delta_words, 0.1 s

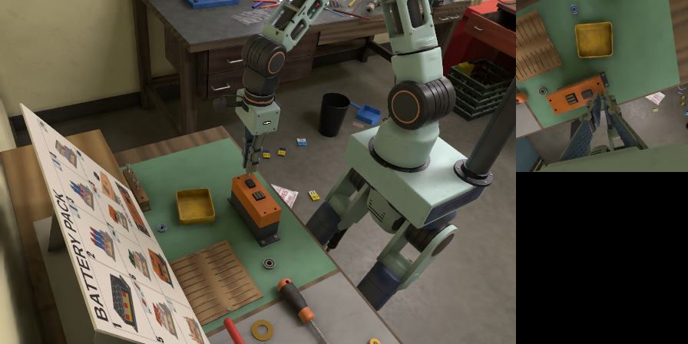R 51 663 763, -1 100 0, -44 0 90, 8. Base. Camera 795, 7 67 74, 99 -11 0

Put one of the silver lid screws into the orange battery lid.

R down 10 ccw 9 close 8 B500500500
